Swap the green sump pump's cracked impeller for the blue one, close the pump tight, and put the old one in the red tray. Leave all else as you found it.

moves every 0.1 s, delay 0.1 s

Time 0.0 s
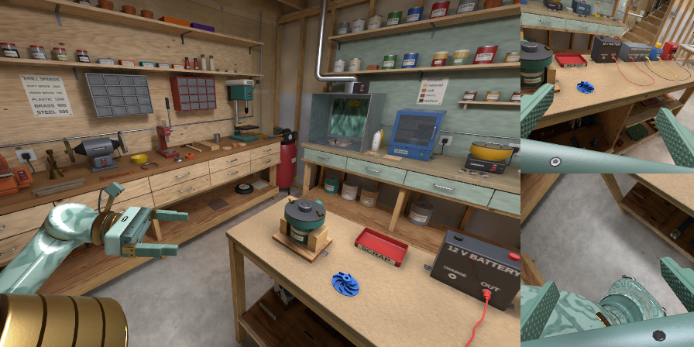C522 R539569269468580552595523523110e615557214 L455578343597519516517497402110e392597268 E545523

hold
B501502500
B504508500
B509516500
R499500502 L499501502 B514524500
B518532500
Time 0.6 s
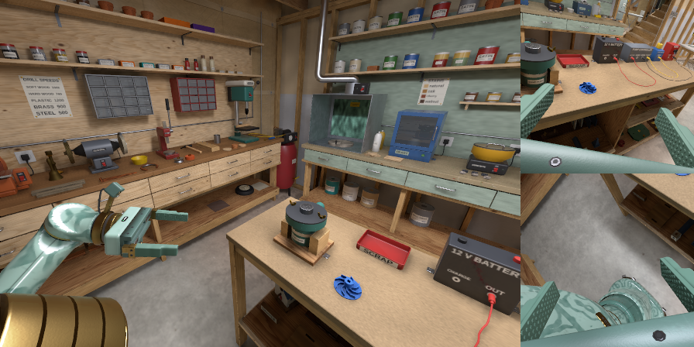C522 R539569269468579552595523523110e615558215 L455577343597519516517497402110e392597269 E545523

B522539500
B525545500
B528551500
B530556500
B532559500
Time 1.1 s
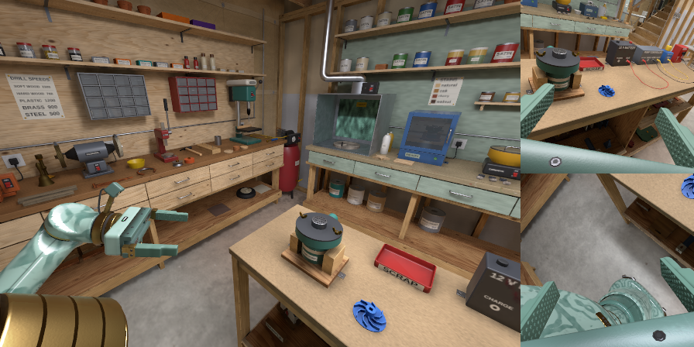C522 R539569269468579552595523523110e616557211 L455578342597519516517497402110e393597265 E545523

B534562500
B535563500
B536565500
B536564500
B535562500
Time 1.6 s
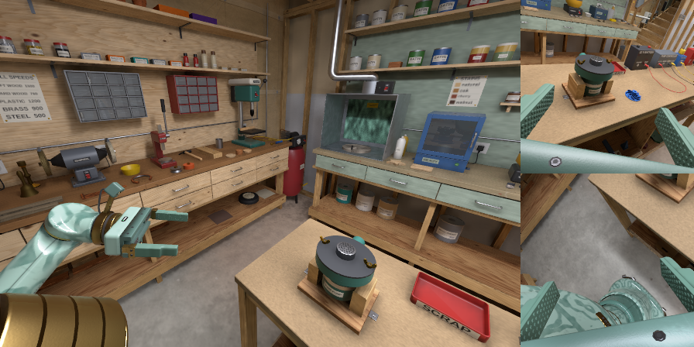C522 R539569269468579552595523523110e615557214 L455578342597519516517497402110e392597268 E545523

B533558500
B531556500
B528551500
B525545500
B521539500
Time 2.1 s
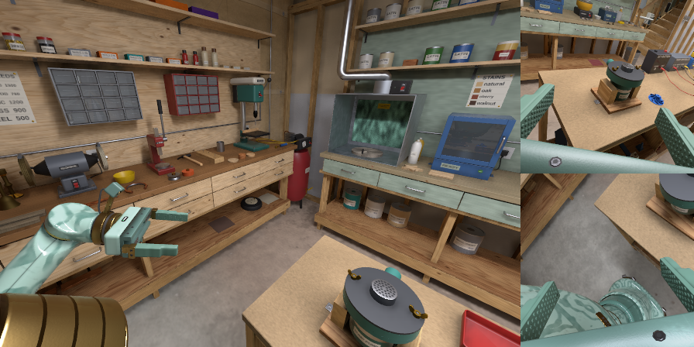C522 R539569269468580552595523523110e615557213 L455578342597519516517497402110e393597268 E545523

B517532500
B513524500
B509516500
hold
hold
